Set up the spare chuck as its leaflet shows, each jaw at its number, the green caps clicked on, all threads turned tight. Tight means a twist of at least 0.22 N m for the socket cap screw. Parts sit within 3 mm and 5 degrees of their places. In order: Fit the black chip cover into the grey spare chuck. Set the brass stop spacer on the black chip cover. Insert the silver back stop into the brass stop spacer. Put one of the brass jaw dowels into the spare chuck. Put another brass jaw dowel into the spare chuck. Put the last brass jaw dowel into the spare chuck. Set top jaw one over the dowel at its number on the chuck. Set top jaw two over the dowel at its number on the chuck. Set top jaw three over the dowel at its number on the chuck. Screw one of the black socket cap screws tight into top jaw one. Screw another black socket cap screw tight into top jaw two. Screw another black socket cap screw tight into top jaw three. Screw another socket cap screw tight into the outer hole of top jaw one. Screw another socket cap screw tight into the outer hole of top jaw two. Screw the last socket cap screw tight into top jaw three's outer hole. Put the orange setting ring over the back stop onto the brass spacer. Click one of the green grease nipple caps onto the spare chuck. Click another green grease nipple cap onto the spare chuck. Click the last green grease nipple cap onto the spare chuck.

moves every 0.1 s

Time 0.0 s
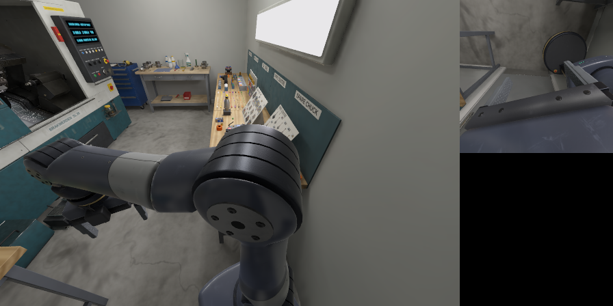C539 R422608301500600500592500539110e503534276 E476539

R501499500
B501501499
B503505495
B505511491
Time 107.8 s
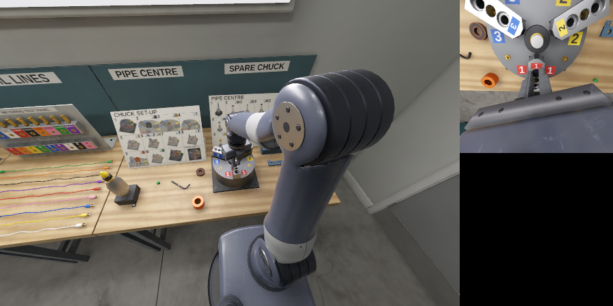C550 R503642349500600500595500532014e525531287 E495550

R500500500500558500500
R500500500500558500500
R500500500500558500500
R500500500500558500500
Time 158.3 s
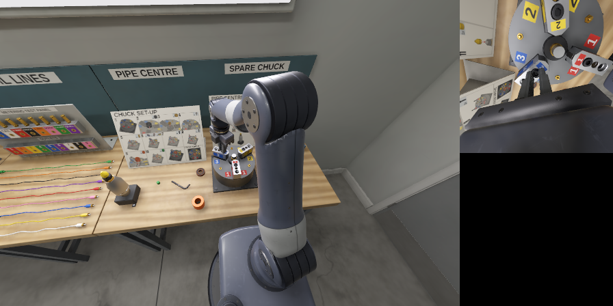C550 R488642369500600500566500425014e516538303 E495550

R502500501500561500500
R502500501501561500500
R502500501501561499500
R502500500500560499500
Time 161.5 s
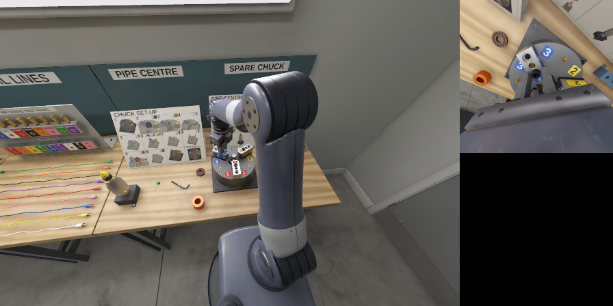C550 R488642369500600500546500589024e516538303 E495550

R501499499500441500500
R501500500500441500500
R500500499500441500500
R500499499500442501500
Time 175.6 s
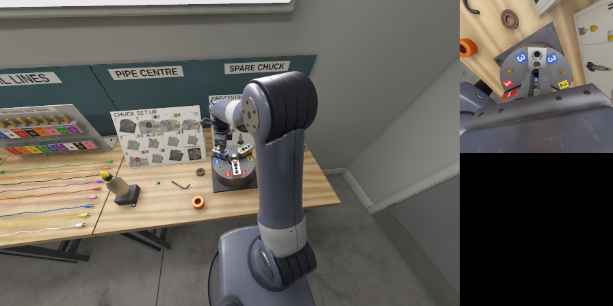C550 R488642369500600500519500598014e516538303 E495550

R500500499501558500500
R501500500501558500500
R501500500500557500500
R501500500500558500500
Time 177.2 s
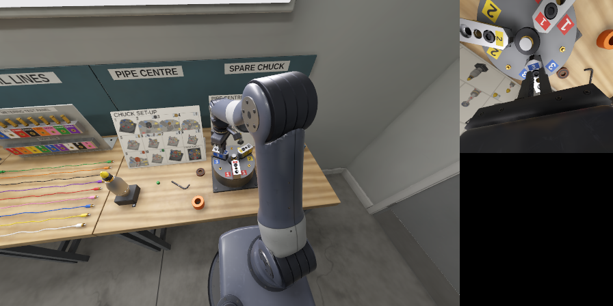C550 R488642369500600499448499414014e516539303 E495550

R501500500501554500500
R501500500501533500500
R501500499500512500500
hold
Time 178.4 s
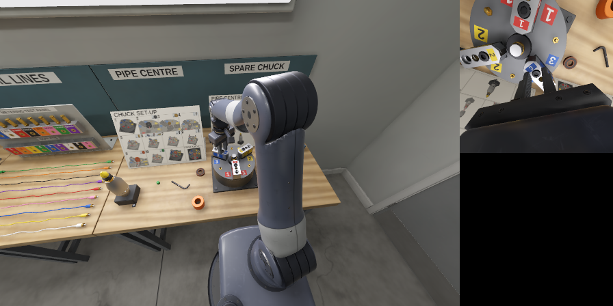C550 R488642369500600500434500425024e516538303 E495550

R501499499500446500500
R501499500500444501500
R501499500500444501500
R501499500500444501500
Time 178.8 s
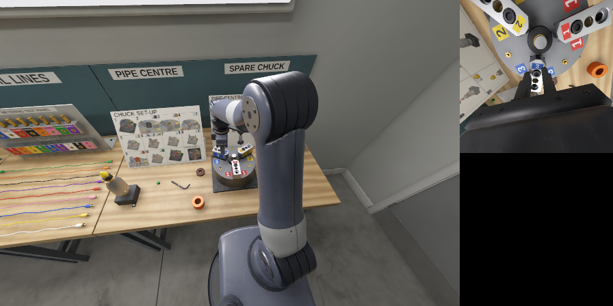C550 R488642370500600500512500401024e516538303 E495550

R500499499500444500500
R501499499500444500500
R501499499500444500500
R501499499500444501500
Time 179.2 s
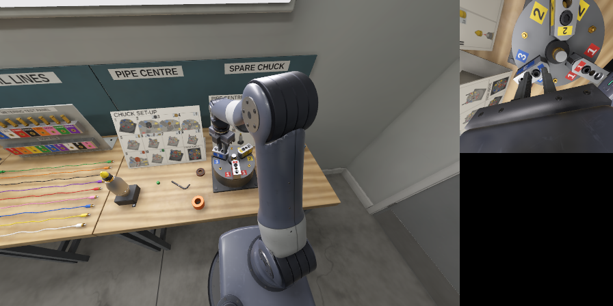C550 R488642369500600500582500443024e516538303 E495550

R501499499500445501500
R501500500500445500500
R501500500500444500500
R500499499500444500500
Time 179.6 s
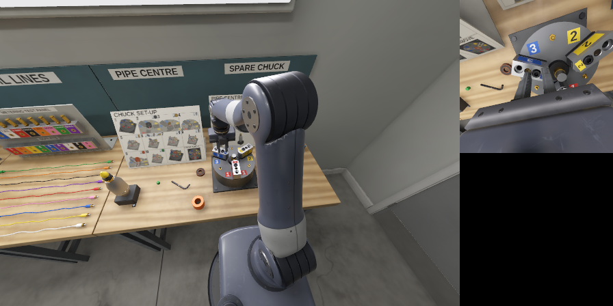C550 R488642370500600500599500513024e516538303 E495550

R501499499500445500500
R501500499500445500500
R501500500500444501500
R501500499500445501500
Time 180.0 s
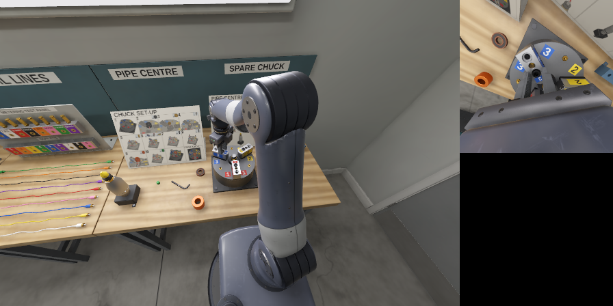C550 R488642370500600500548500588024e516538303 E495550

R501500499500444500500
R501499499500449500476
R501499500500466500500
hold
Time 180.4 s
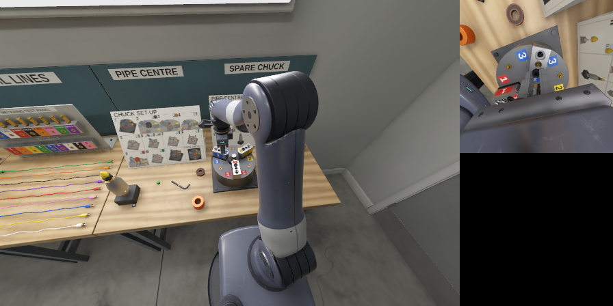C550 R488642369500600500490500600014e516538303 E495550

R500500499500498500500
hold
hold
R500500499500504500500
R500500499500523500500
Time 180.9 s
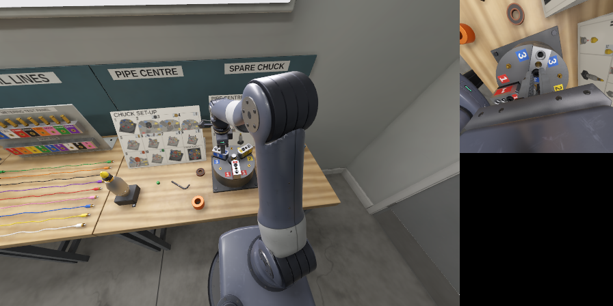C550 R488642369500600500492500600014e516538303 E495550

R500500499500544500500
R500500500500554500500
R500500500500556500500
R501500500500557500500
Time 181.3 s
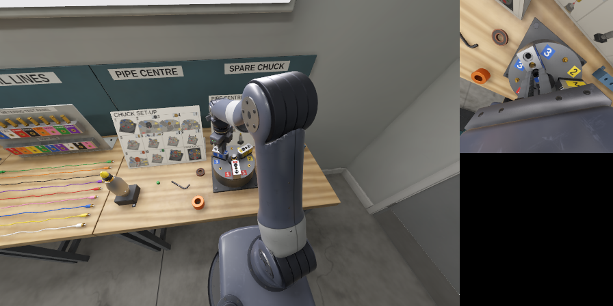C550 R488642369500600500561500579014e516538303 E495550

R501500500500556500500
R501500500500556500500
R501500500500555499500
R501500500500557499500
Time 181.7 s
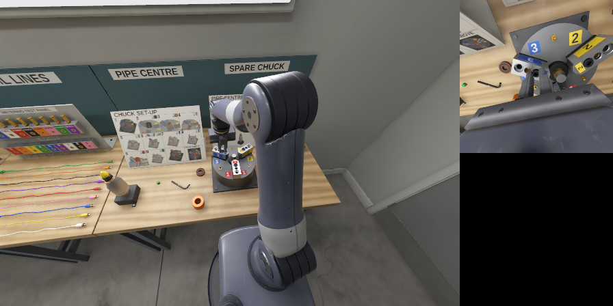C550 R488642369500600499600500508014e516539303 E495550

R501500500501557499500
R501500500501555500500
R501500500501555500500
R501499500500555500500
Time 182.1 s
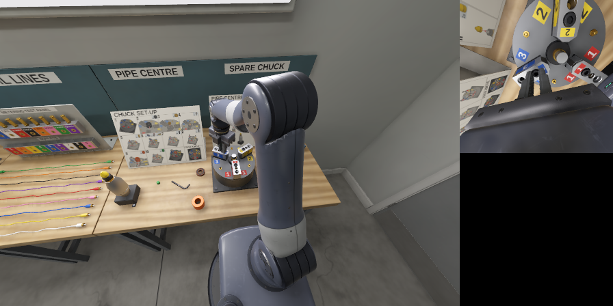C550 R488642369500600500573500431014e516538303 E495550

R501499500500556500500
R501499500500555499500
R501499500500556499500
R501499500500557500500
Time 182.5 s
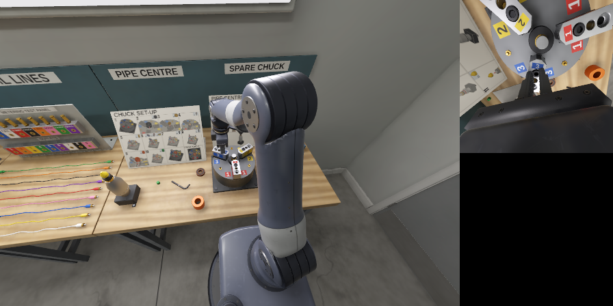C550 R488642369500600499508499400014e516539303 E495550

R501499499501556500500
R501499499501557499500
R501499499500553499500
R501500500500534500500
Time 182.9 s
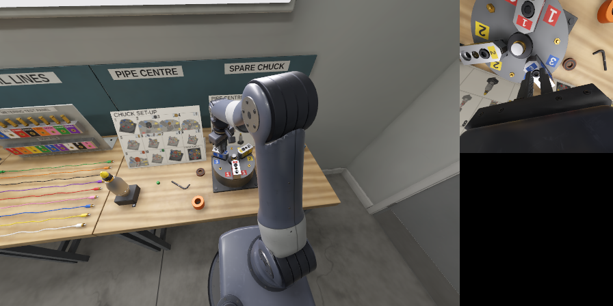C550 R488642369500600500426500433016e516538303 E495550

hold
R501500499
hold
hold
hold
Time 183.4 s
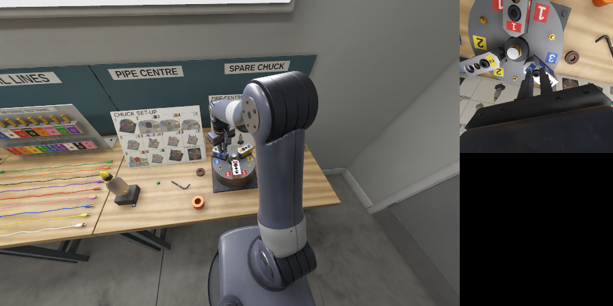C550 R488642369500600500419500442015e516538303 E495550

R501500499500500500510
R501500499500500500509
hold
hold
R502495500500499500500
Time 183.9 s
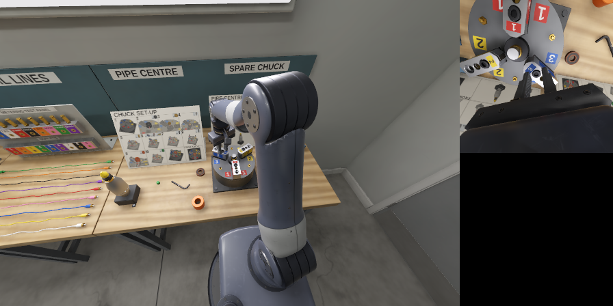C550 R488643369500600500419500442024e516538303 E495550

R506488501500497500500
R518485503500491500504
R535486507500482500500
R550490512500475501500
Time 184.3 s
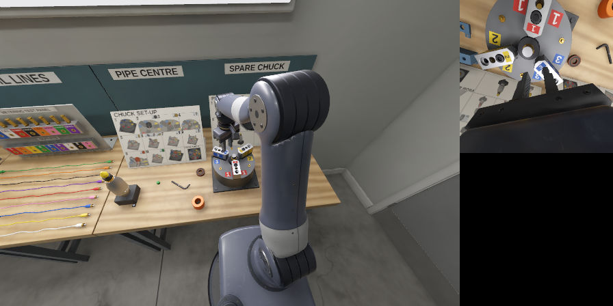C550 R496637371500600500428500431028e520537301 E495550

R560495516500470501500
R563500517500469500500
R563506518500468499500
R563510520500467500500
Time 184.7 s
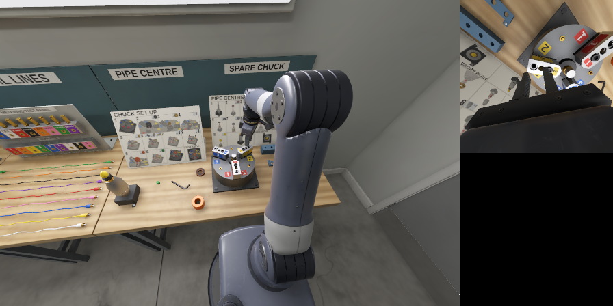C550 R522637379500600500466500406028e529538305 E495550

R562514521500467500500
R559518521501468500500
R559522522501468499500
R557525523500468499500
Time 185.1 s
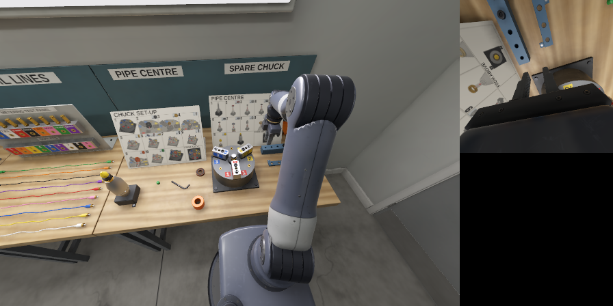C550 R548645388499600500513500401028e539544315 E495550

R556528524500467500500
R550530522501471500500
R543531519501476500500
R531528514501483499500
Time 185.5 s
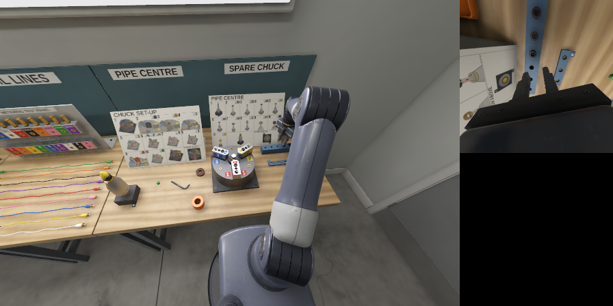C550 R570658398499600499554500416028e551557327 E495550

R516523508501492499500
R505516503
R501507500
R500502500500500500472
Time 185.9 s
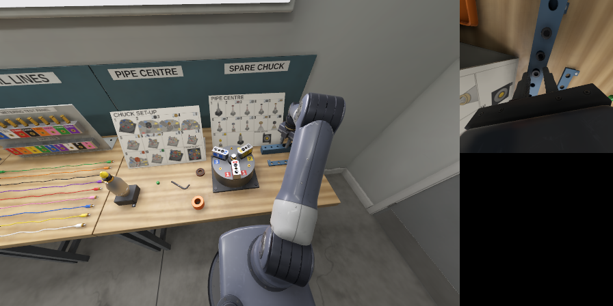C550 R575666400500600500560500420028e553562331 E495550

hold
hold
hold
hold
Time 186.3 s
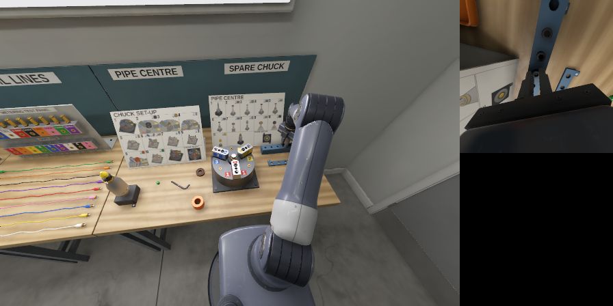C550 R575666400500600500560500420014e553562331 E495550

hold
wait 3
R500490499
R500479498500499500500
R499471497500495500500
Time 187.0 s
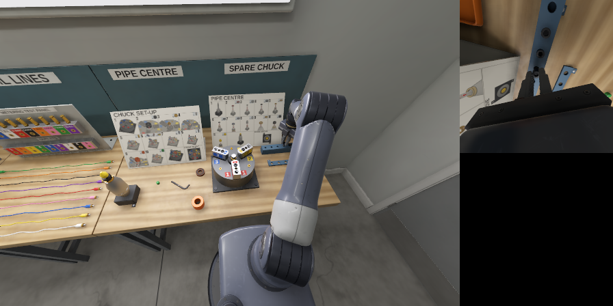C550 R575660400500600500561500421014e553560330 E495550

R496469495500488500500
R487472488500472500500
R479475480500457500500
R473479475500450500500
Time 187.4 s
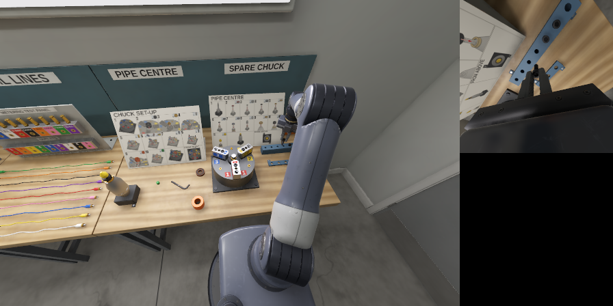C550 R568649394500600500591500458014e549552323 E495550

R472483474500449501500
R470485473500448501500
R471487473500449500500
R469487472500447500500
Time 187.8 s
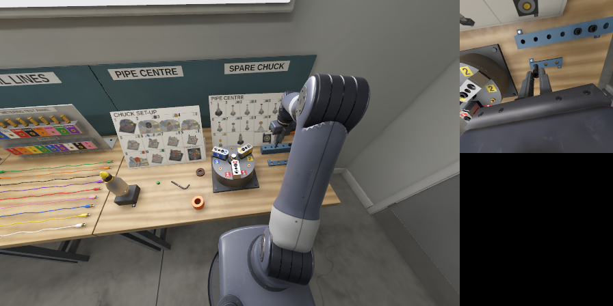C550 R555643383500600500594500534014e542542312 E495550

R470488473499447500500
R470488473499448500500
R469489473500448501500
R470489473500449501500
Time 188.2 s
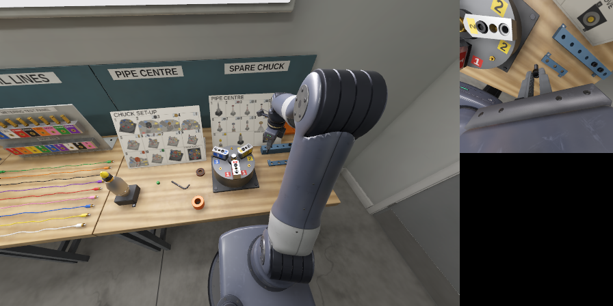C550 R542638371500600500543500590014e536536301 E495550

R469489473500447501500
R469490473500447500500
R469491473500447500500
R470491474499449501500
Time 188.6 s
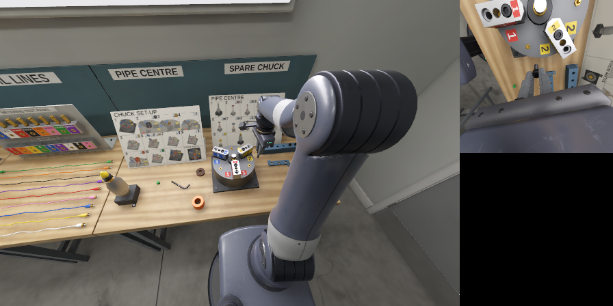C550 R530634361501600501475500597014e532531289 E495550

R469491474499449501500
R469492474500449501500
R468493473500448500500
R468494473500448500500
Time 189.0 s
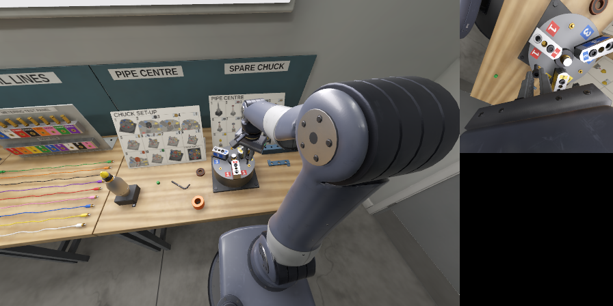C550 R514631349501600500410501543014e530529278 E495550

R470495475500449501500
R476499479499457501500
R483503485499469501500
R491503493500484501500
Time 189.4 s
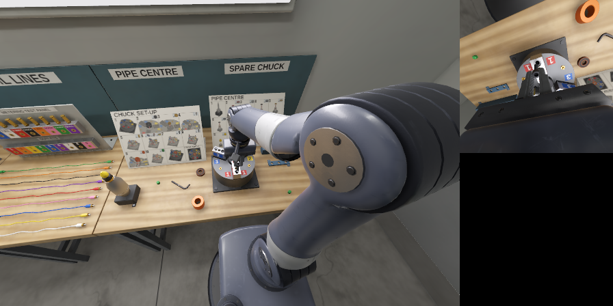C550 R505631341500600500400500491014e529528273 E495550

R497501498500494500500
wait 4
R501500500
hold
R501500500
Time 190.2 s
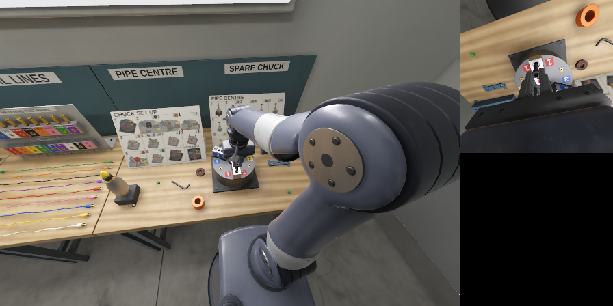C550 R504631341500600500401500486014e529528273 E495550

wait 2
R501502500
R501503500
R501504500
R501503500
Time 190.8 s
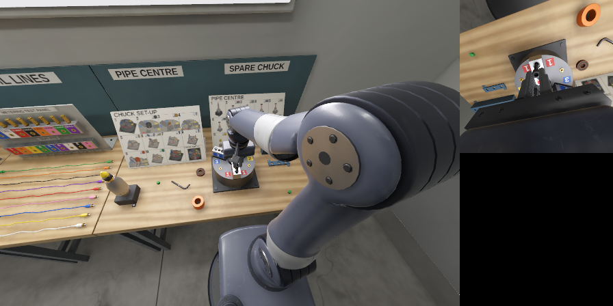C550 R505632341500600500401500486014e529528274 E495550

R501506500
R500510500
R500517500
R501521500
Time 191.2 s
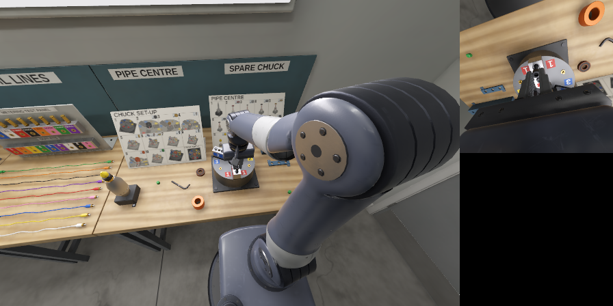C550 R504637341500600500401500486014e528529277 E495550

R501517500
R501510500
hold
R501502500
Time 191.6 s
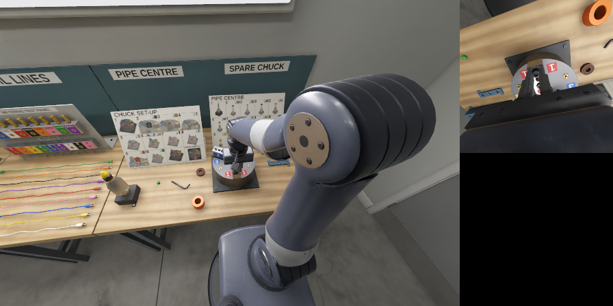C550 R504642341500600500401500486014e527529280 E495550

hold
hold
R501502500500525500500
R501502500500550500500
R501502500500560500500
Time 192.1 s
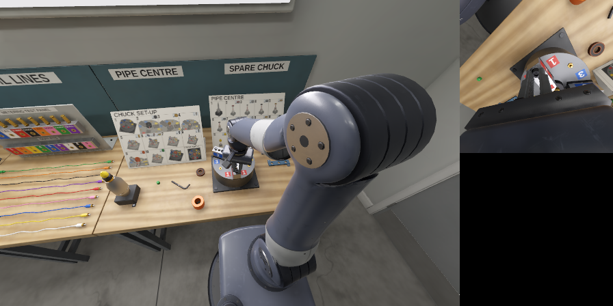C550 R504642341500600500405500532014e527529280 E495550

R501502500500560500500
R501502500500561500500
R500502500500561499500
R500502500500561499500
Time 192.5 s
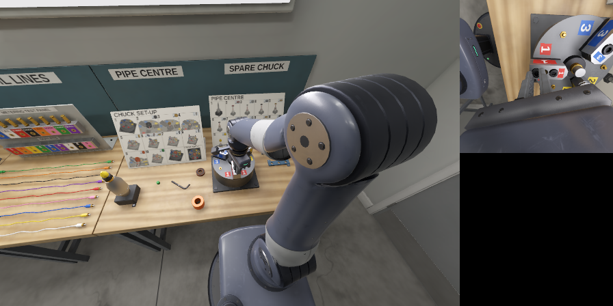C550 R505642341500600500466500594014e527529280 E495550

R500502501500560500500
R500502501500561500500
R500502501500560500500
R500502501501561499500
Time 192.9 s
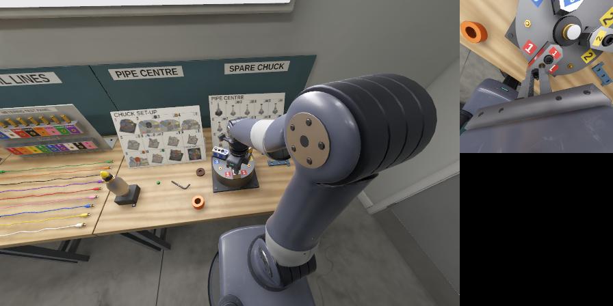C550 R505642341500600500553500585014e527529280 E495550

R500501501501560499500
R500501502500561500500
R500501502500560500500
R500501502501561500500
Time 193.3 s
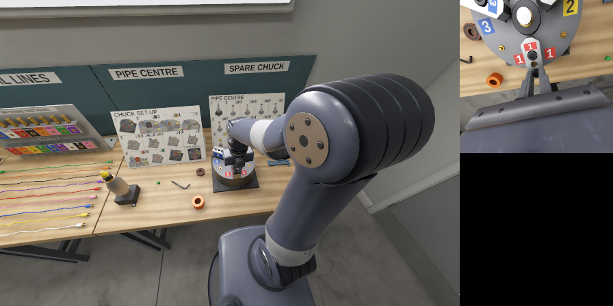C550 R504642341500600499599500512014e527529280 E495550

R501501502501560500500
R501501502501561500500
R501501502501561499500
R501501502500560499500
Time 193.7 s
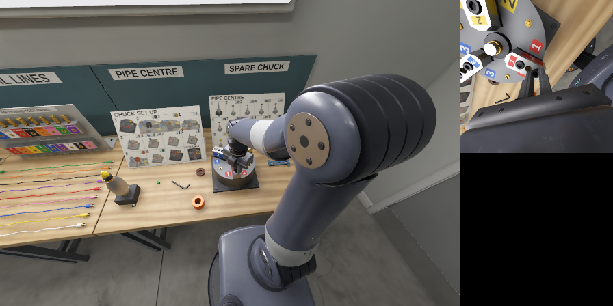C550 R504642341500600500571500429014e527529280 E495550

R501501502500562499500
R502501501501561499500
R502501501501560499500
R502501501501561500500
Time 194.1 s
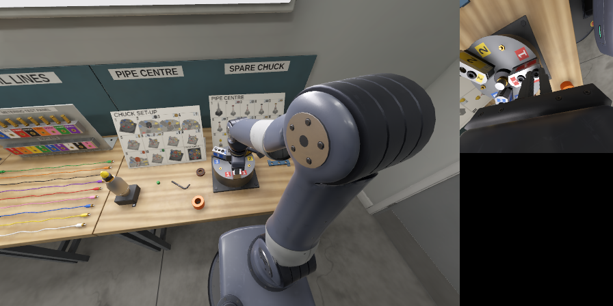C550 R504642341500600500488500401014e527529280 E495550

R502501501500560500500
R502501501500560499500
R502501500500557499500
R502501500500535499500
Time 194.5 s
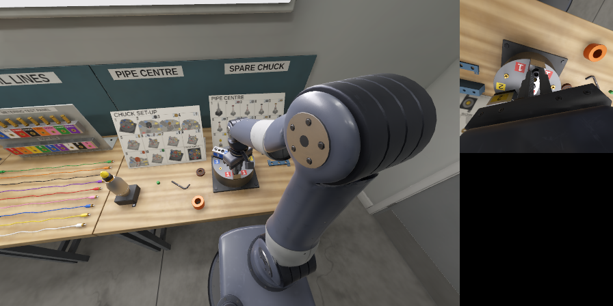C550 R504642341499600500419499441014e527529280 E495550

R502501500500514499500
hold
hold
R501501500500500500510
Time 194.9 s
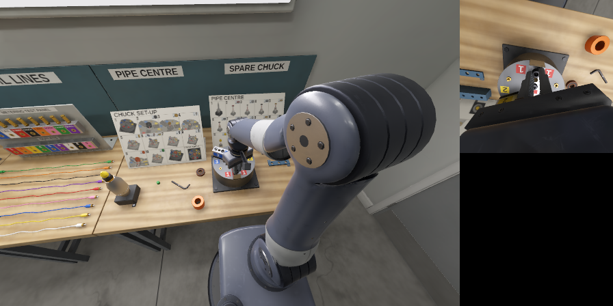C550 R504642341500600500416500445015e527529280 E495550

hold
hold
R501499500
R501499500500496500500
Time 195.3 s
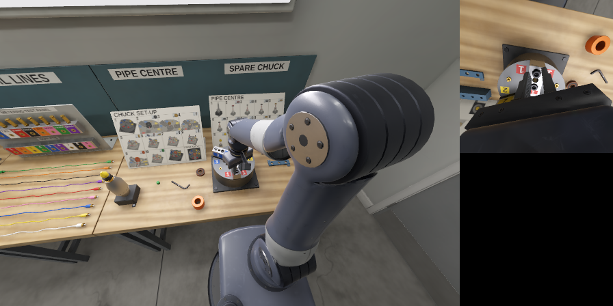C550 R504642341500600500416500445024e527529280 E495550

R501499500500476500500
R501499500500454500500
R500499500500443500500
R500500499500442500500
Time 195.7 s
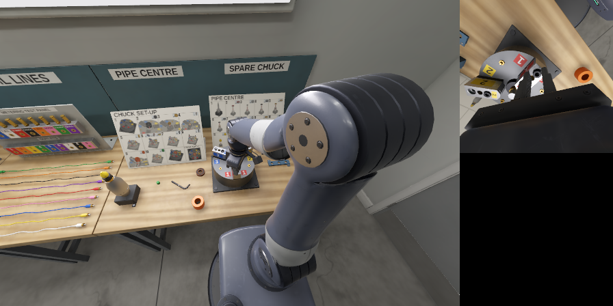C550 R504642341500600500459500409024e527529280 E495550

R501500499500442501500
R501500500500441501500
R501500500500442501500
R500500500500442500500
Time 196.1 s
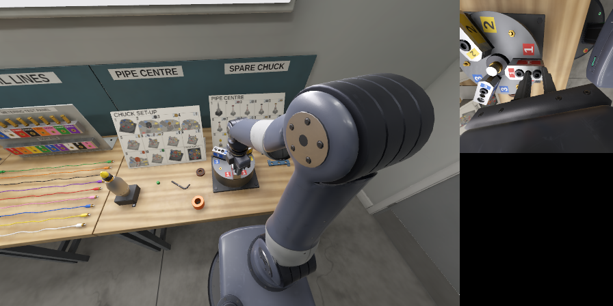C550 R505642341500600500553500415024e527529280 E495550

R501499499500441500500
R501499499500442500500
R501500500500443501500
R500500500500443501500
